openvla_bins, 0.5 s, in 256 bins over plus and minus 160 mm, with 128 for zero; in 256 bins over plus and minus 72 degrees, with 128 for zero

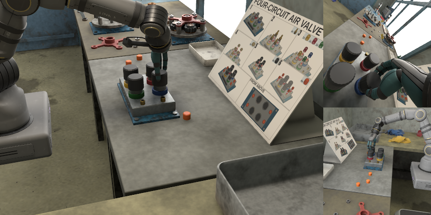R -5 -102 1121, 1 87 49, 22 -48 85, 39, tips 11 11 104, 20 63 105, 5 63 105. Base. Camera 562, -2 -87 -49

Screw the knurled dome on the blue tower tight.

127 129 128 130 206 171 78 129 129 128 128 127 128 128 127 128 128 128 128
